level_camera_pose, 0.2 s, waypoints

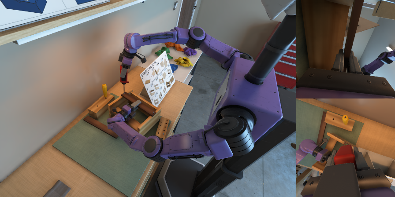R -101 552 769, -27 96 0, -1 -1 100, 46. L 3 729 692, 62 0 78, 0 -100 0, 16. Base. Camera 874, 6 70 71, 100 -9 0
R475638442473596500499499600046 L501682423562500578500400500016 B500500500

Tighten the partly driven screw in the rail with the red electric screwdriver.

R474640443474597500501500600036 L500684423562500578500400500000
